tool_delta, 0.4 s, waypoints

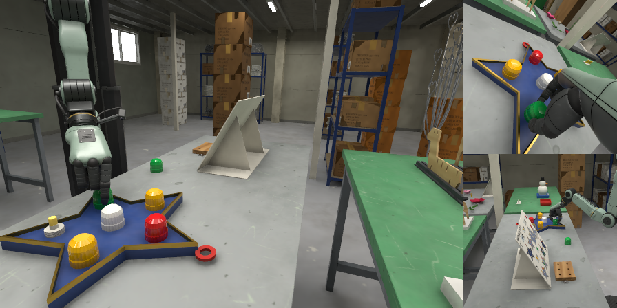R -307 274 566, 0 100 0, 52 0 -86, 22, tips 19 27 149, 20 84 150, 8 54 76, -13 51 68. Base. Camera 330, 1 28 96, 100 -3 0

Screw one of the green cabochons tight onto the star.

R500500500499500562485t502511498i502488497m500500500r500501500 B500500500
